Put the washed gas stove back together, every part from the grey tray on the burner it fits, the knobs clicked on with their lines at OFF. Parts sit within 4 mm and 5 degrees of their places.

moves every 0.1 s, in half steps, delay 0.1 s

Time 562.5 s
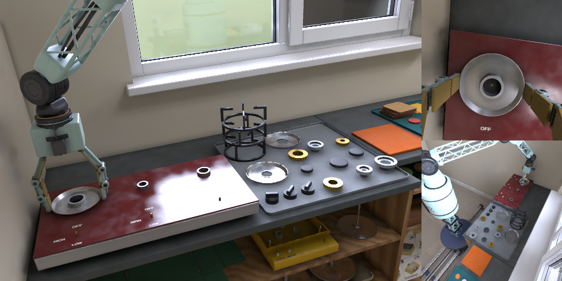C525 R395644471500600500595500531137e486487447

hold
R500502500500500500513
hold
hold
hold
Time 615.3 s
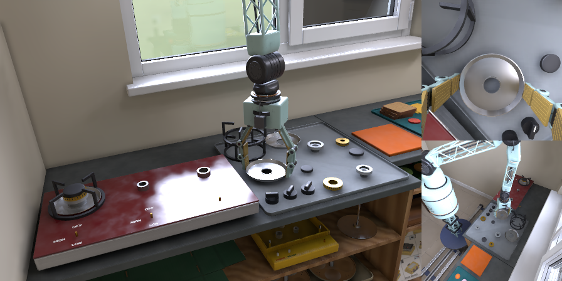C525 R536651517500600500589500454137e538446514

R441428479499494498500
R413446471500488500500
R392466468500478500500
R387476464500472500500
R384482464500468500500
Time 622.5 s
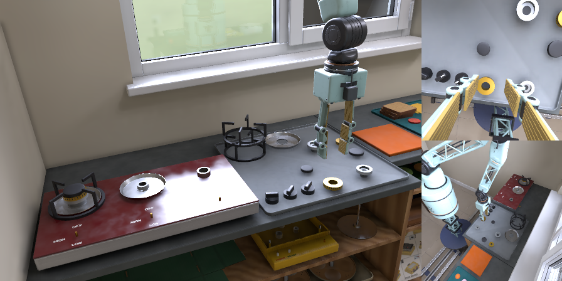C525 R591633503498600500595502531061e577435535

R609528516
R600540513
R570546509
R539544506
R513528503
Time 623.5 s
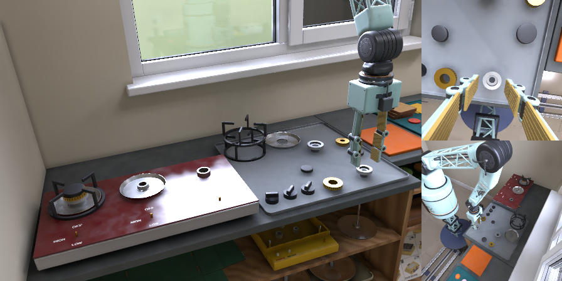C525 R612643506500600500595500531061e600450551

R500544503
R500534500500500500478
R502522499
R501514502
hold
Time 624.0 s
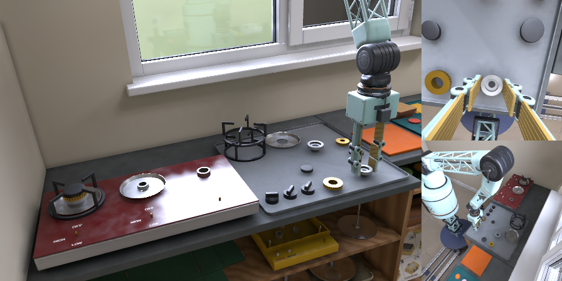C525 R612652506500600500595500531047e599460554

hold
hold
hold
hold
R489482499
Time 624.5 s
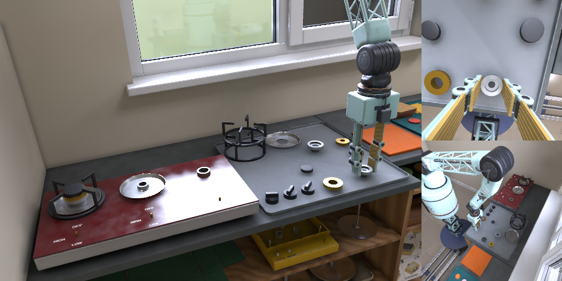C525 R612652506500600500595500531046e599461555

R473460496
R441448492
R411450491
R390462487
R385470487
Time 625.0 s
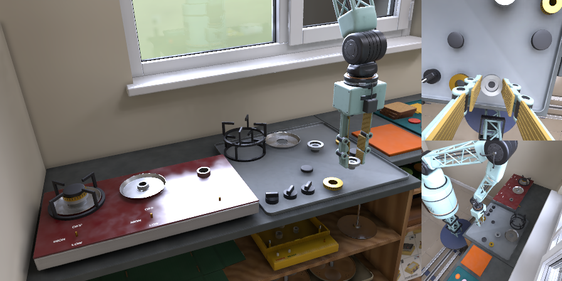C525 R598642505500600500595500531046e585449545

R385480487
R383484488
R383486485
R383488488
R383488488
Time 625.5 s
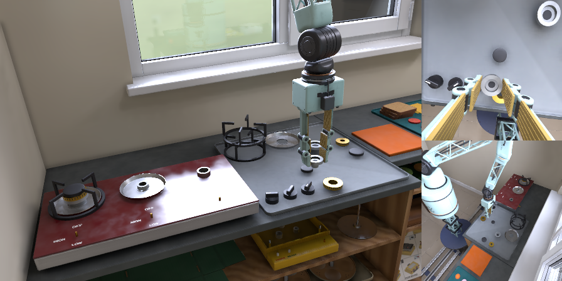C525 R568637501501600500595499531046e554438522

R383486488
R383486488
R385486490
R385488490
R385488490
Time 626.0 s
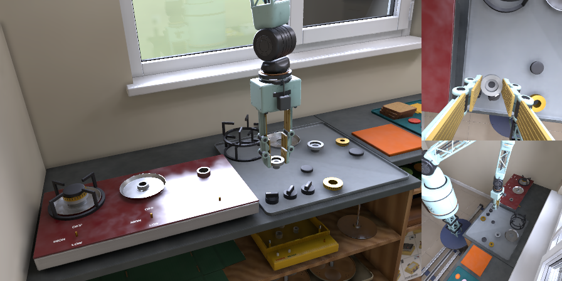C525 R538634497501600500595499531046e536431501

R383488491
R384488492
R386488491
R385488490
R382486487
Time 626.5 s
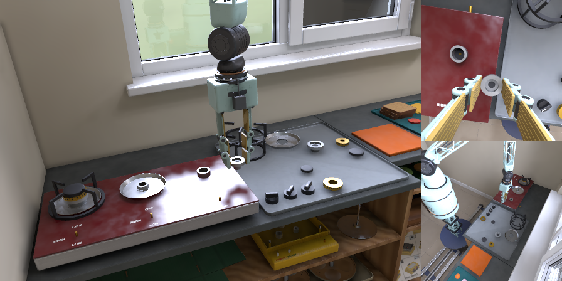C525 R508630494501600500595499531046e525429484

R380486488
R383486488
R382488487
R382488487
R382488487
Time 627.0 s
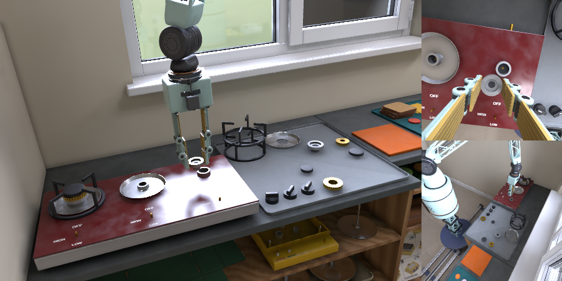C525 R478627490502600500595498531046e516432472

R382492487
R383498488
R386510488
R396522491
R424536493
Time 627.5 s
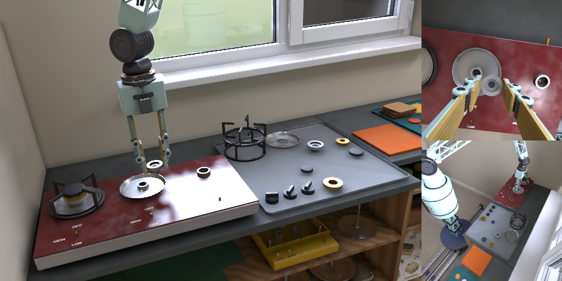C525 R448626486502600500595498531046e506441463

R458540496
R486530499
hold
hold
hold
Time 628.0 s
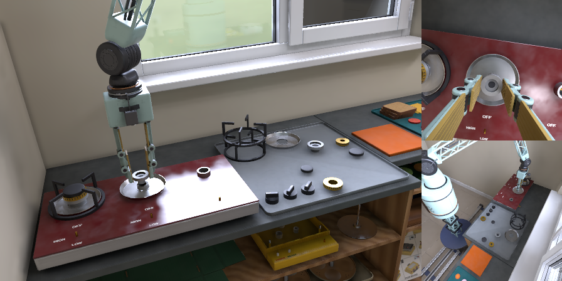C525 R440632485500600500595500531046e501450461

R501504502
R502506499
R502508499
R502510499
R500512500
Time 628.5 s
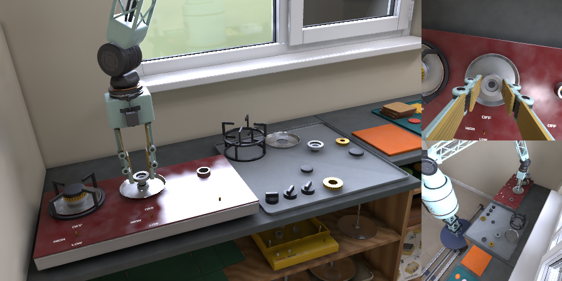C525 R440634485500600500595500531046e501450462

R500516500
R500516500
R500516500
hold
R500502500
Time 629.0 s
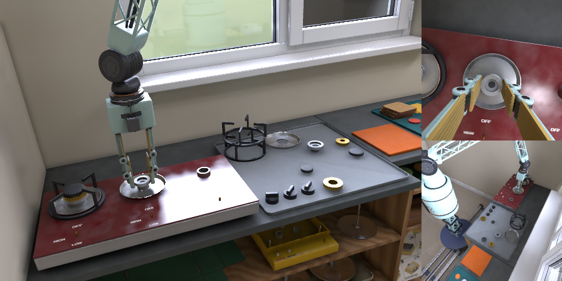C525 R440637485500600500595500531046e500453462

hold
hold
R500502500500500500514
hold
hold
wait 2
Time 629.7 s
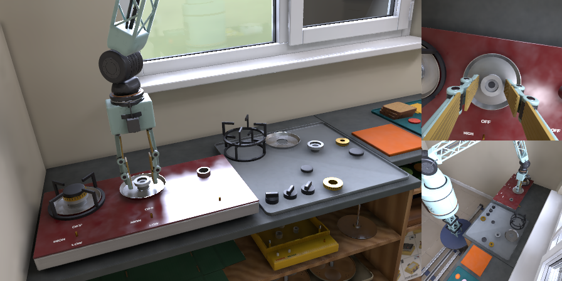C525 R440638485500600500595500531060e500454462

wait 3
R501476502
R509454505
R538442518
R568454529499502498500
R590470542499506498500
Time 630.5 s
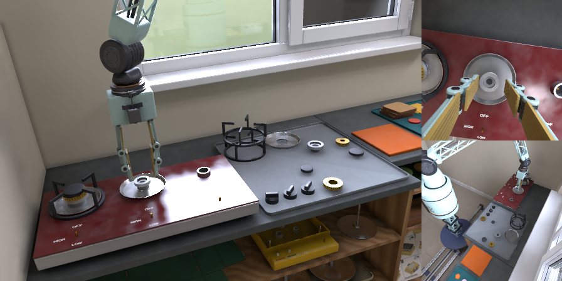C525 R443630487499600500595500531060e503447462

R601482546499510498500
R607496547500512497500
R607500547500516497500
R609504547499520496500
R606506549499522496500
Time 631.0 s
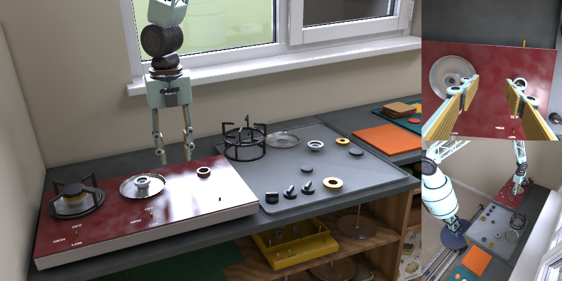C525 R471626499498600500598502521060e517434477

R605506548499522496500
R607506547500522497500
R607506547500524497500
R607506547500524497500
R605506548500522497500
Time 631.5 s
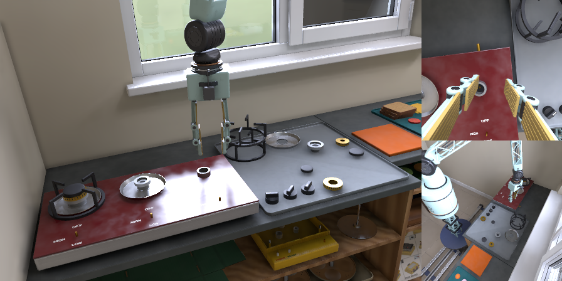C525 R496627510498600500600502503060e527431489

R605506548500522497500
R605506548499522496500
R605506545499524496500
R604506546502524496500
R605506545500522497500
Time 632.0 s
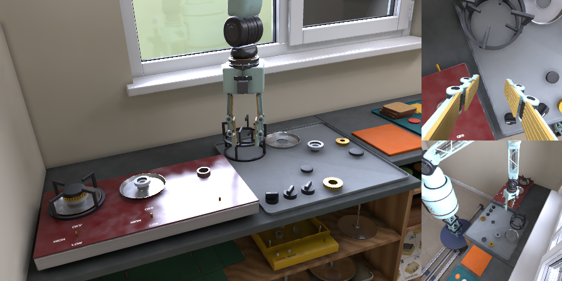C525 R523629523499600499598501482060e542429505

R604504546500522497500
R608506548500524497500
R607506547500524497500
R605506545500522497500
R605506548499522498500
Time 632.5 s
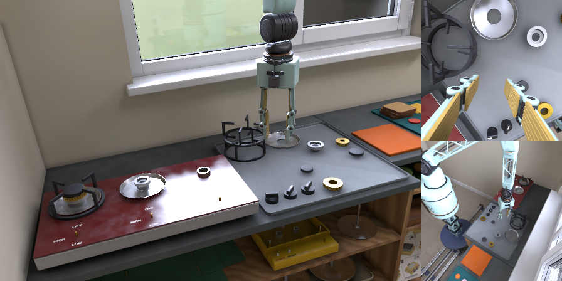C525 R550630534499600500592501462060e561429520

R605506548500522500500
R605506548500522500500
R605506548500522500500
R607506547500522500500
R607508547500520500500
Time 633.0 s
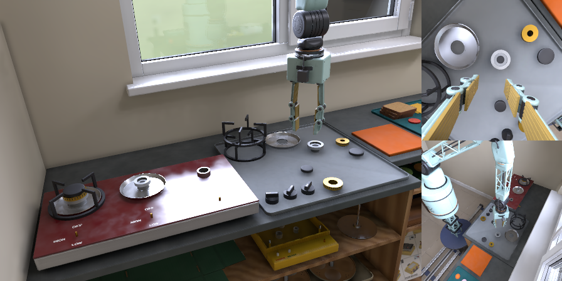C525 R577631547500600500583500445060e583429534

R608512545500516500500
R607518544502512499500
R601530540502508499500
R590542537502506499500
R563548526
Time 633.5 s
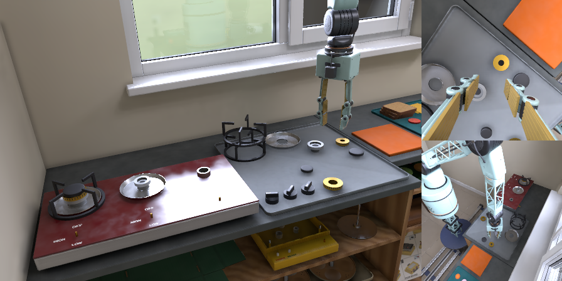C525 R604635559500600499575500434060e608433544

R534544516
R509528505
R501512502
hold
hold
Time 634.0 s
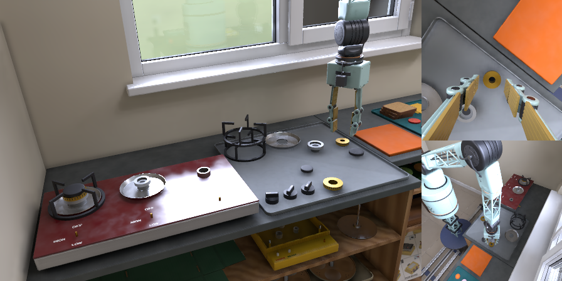C525 R613643563500600499574500433060e615441550

R500524500
R500544500
R500552500
R501540502500500500480
R502524499
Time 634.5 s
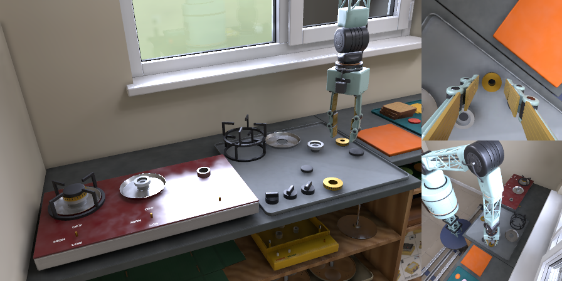C525 R613650563500600499574500433060e615448553

R500514500
hold
R500502500
hold
R500502500501500502494
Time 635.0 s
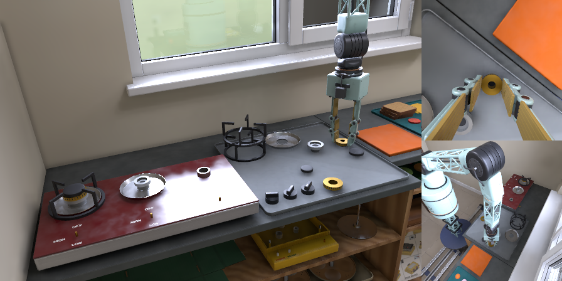C525 R613654562500600499574500433045e614451555

hold
hold
hold
R498478501
R496452498
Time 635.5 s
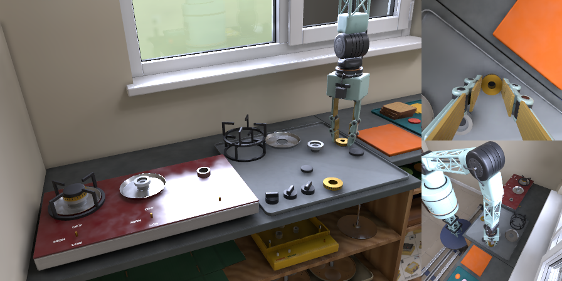C525 R613654562500600500574500433045e614451555

R477430491
R452428480500498500500
R423442468497496500500
R406458459497494500500
R395474452497490500500
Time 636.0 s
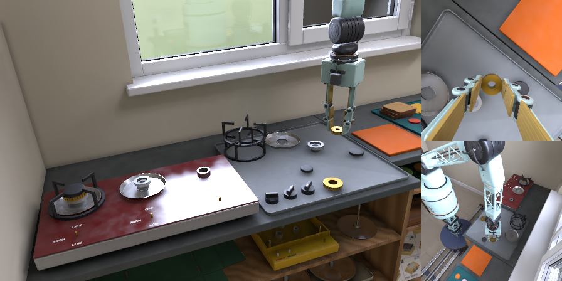C525 R604639559500600501575501434045e607437546

R392482452500484500500
R392486452500480500500
R391490453500478500500
R391490453499478498500
R391488453499476498500
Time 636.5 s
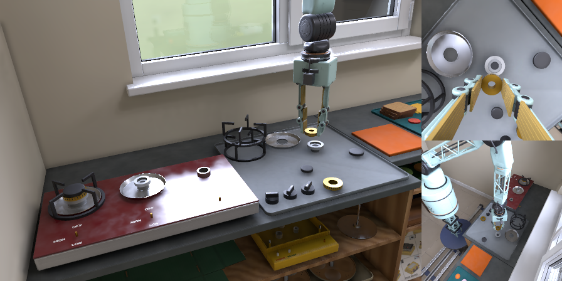C525 R577634546500600501583501445045e582432535

R392488455500476500500
R389488455500476500500
R389490452500476500500
R391490453500476500500
R391490453498478501500
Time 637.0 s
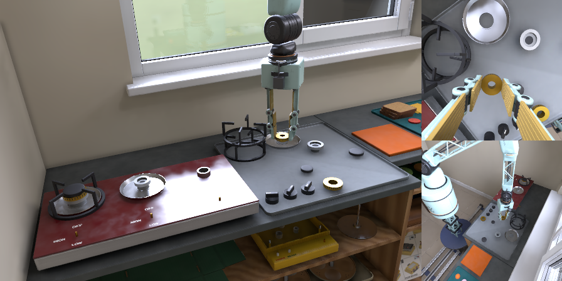C525 R547631533501600500594499465045e555430517

R391490450500478503500
R391490450500476503500
R391490450500476503500
R392488452500476503500
R392490452498476504500
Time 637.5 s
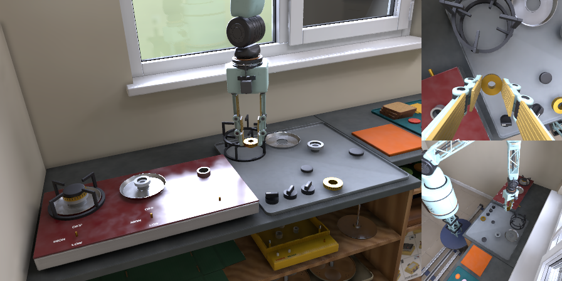C525 R522628522501600501599499483045e540429503

R392490452498476504500
R392490452497478503500
R389490452498478501500
R391490453500476503500
R391490453500476503500
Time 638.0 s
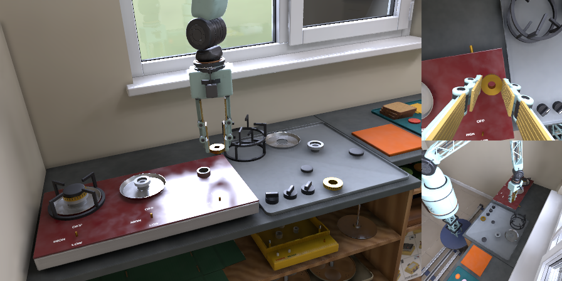C525 R494626509502600500600498504045e526430486

R393488453498478504500
R392488452498478504500
R395492452498480504500
R395496452500484503500
R393500453501488504500
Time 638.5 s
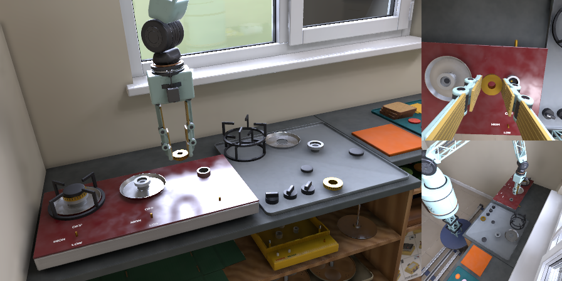C525 R466623497502600500597498524045e514434472

R395512455501492504500
R404524457498494504500
R432538471
R463540487
R486528496
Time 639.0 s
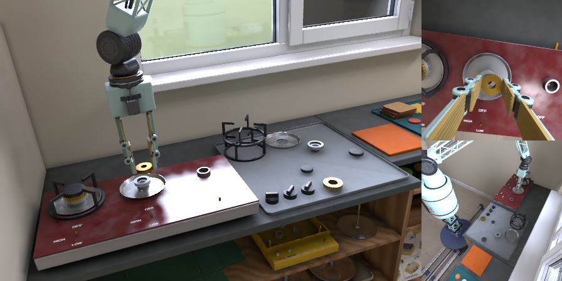C525 R442627486503600500595497531045e503446461

hold
hold
hold
R501504502
R502506499
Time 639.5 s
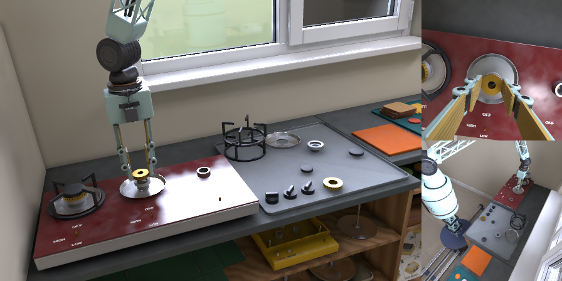C525 R440630485500600500595500531045e502448461

R502508499
R500510500
R500512500
R500514500
hold
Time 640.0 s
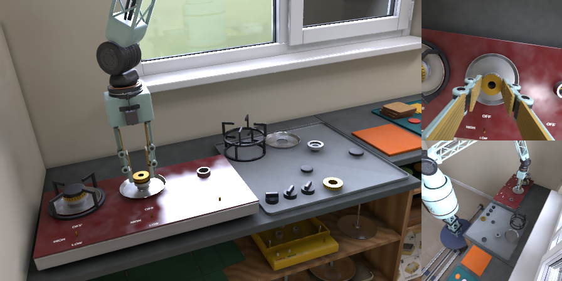C525 R440633485500600500595500531045e501450461

R501504502501500502500
hold
hold
R500502500500500500514
hold
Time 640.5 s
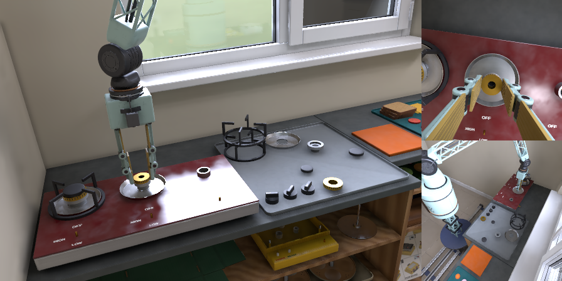C525 R440634485500600500595500531045e501450462

hold
hold
hold
hold
R503476500
R513454503
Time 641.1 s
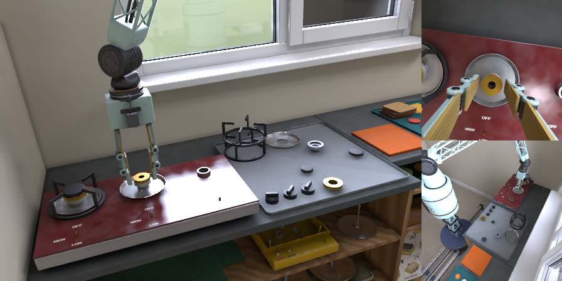C525 R440634485500600500595500531060e501451462

R543442511
R574454519
R600474526
R612490529500500497494
R617502530499500496500
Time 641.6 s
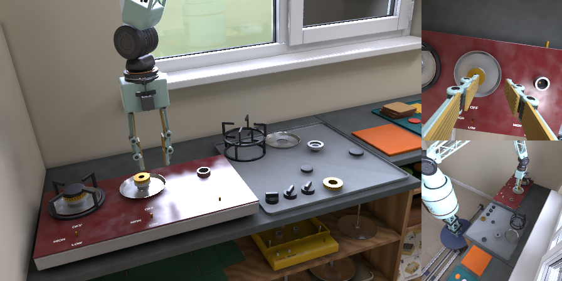C525 R454623489498600500595501531060e509437464

R617508530
R617510530
R615512529
R615510529
R617510528
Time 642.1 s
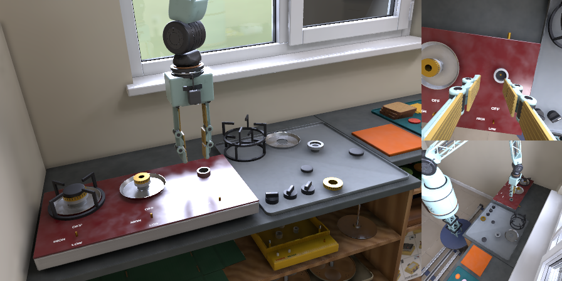C525 R483625496498600500595501531054e520430476

R617512528
R617514528
R615512529
R615510529
R615510529
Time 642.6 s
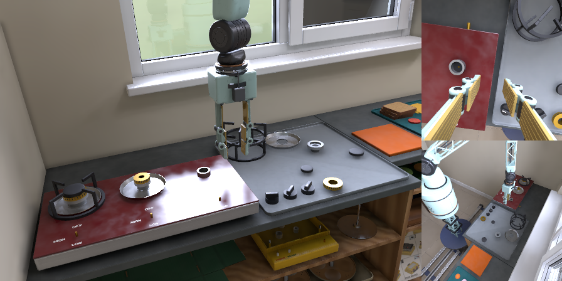C525 R513628504499600500595501531054e531427491

R614512530
R612512529
R612512531
R613516533
R614522530
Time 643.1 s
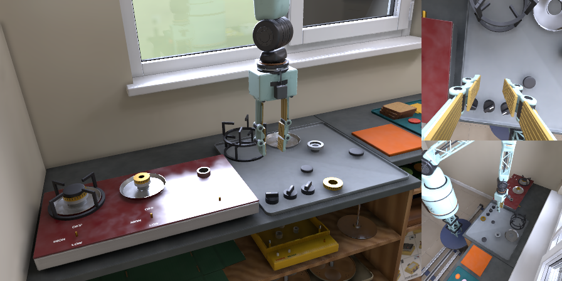C525 R546631512499600500595501531054e550429512

R610534528
R598544527
R568548519
R537546510
R513530503
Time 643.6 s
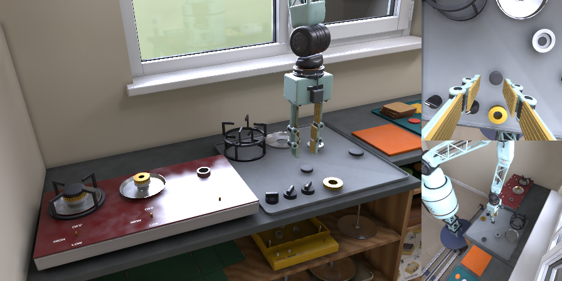C525 R568639518499600499595502531054e563437528

hold
hold
hold
R500522500
R500544500
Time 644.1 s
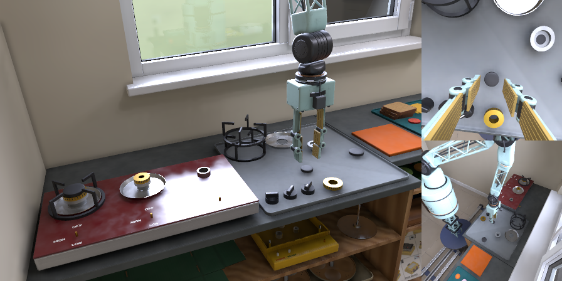C525 R570643518500600500595500531054e563441530

R500552500
R500540500500500500478
R500524500
R498514501
hold
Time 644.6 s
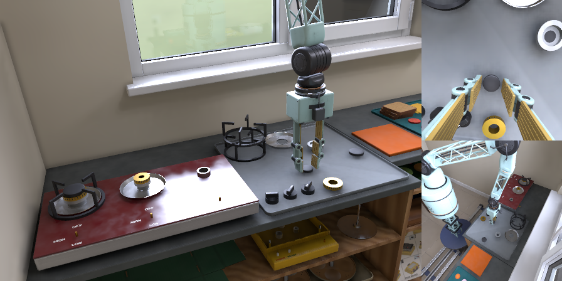C525 R570653518500600500595500531038e560452534

hold
hold
hold
R489480496
R475460492
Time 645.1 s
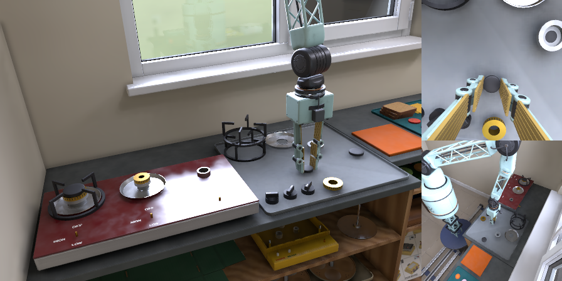C525 R570653518500600500595500531037e560452534

R446444485
R419444481
R399452475
R392462473
R390472474
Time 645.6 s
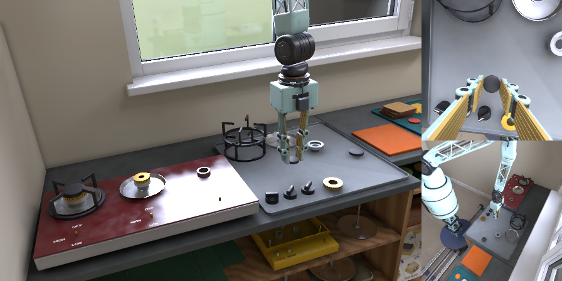C525 R554641514501600500595499531037e550439519

R390476474
R390476474
R389478476
R389478476
R387478477
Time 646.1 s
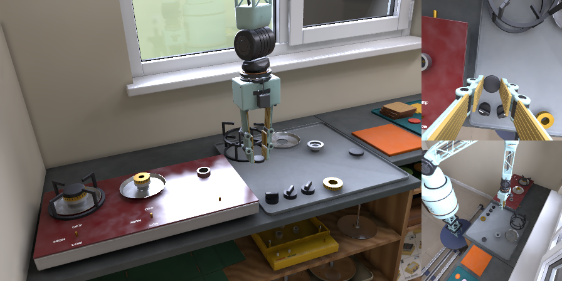C525 R526635507501600499595500531037e534433500

R384476474
R385478471
R386478470
R388478471
R388478471
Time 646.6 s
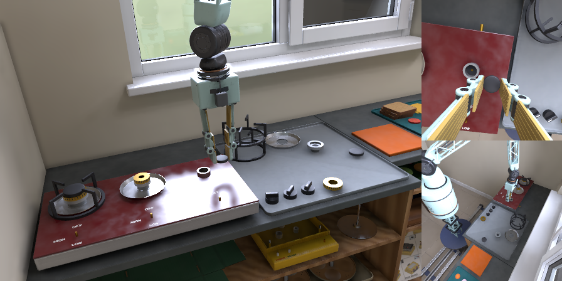C525 R497629500502600500595498531037e522431482

R388478471
R386478473
R386480473
R388482471
R388490471
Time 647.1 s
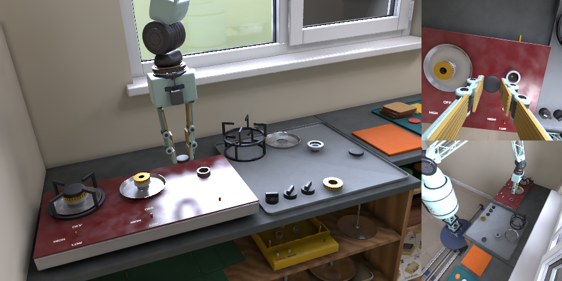C525 R468623493502600500595498531037e514433469

R390500474
R400514477
R428530482
R458536491
R485528497
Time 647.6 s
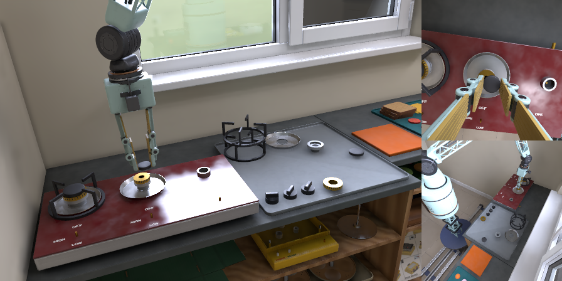C525 R442624486503600500595497531037e504444461

hold
hold
hold
R500504500
R500506500
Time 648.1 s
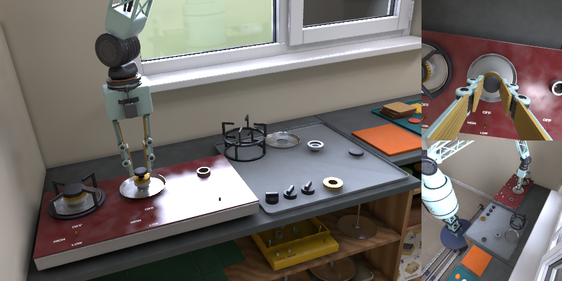C525 R440628485500600500595500531037e503446461

R500510500
R502510499
R502512499
R500512500
R500510500
